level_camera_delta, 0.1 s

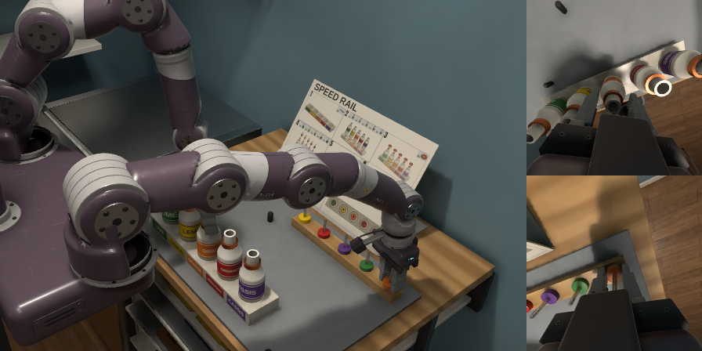R 313 904 914, 8 100 4, 46 0 -89, 29. L -85 810 990, 16 99 2, 11 0 -99, 53. Base. Camera 1806, 2 57 82, 100 -4 0

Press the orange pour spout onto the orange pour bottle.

R500496500500500500490 L500495500501500500500 B500500500
